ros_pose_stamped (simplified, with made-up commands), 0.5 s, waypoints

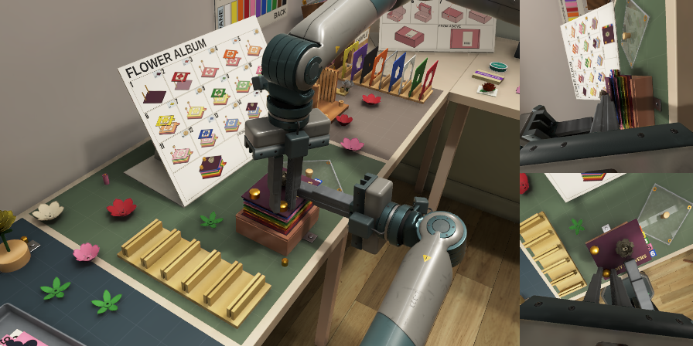R 562 -18 102, 0 1 -100, -56 -83 0, 18. L 558 -75 97, 99 -6 -11, -11 -1 -99, 0. Base. Camera 252 536 631, 44 -68 -59, -83 -56 2
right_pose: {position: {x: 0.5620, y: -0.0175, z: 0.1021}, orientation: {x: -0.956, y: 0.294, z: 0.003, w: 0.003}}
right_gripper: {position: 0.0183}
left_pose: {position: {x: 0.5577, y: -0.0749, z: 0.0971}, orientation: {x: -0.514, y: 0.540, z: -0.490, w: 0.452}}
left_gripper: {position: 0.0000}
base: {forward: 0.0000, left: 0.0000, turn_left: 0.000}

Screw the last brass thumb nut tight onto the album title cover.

right_pose: {position: {x: 0.5630, y: -0.0177, z: 0.1012}, orientation: {x: -0.730, y: 0.684, z: 0.002, w: 0.004}}
right_gripper: {position: 0.0117}
left_pose: {position: {x: 0.5576, y: -0.0746, z: 0.0922}, orientation: {x: -0.517, y: 0.545, z: -0.484, w: 0.449}}
base: {forward: 0.0001, left: 0.0000, turn_left: 0.000}
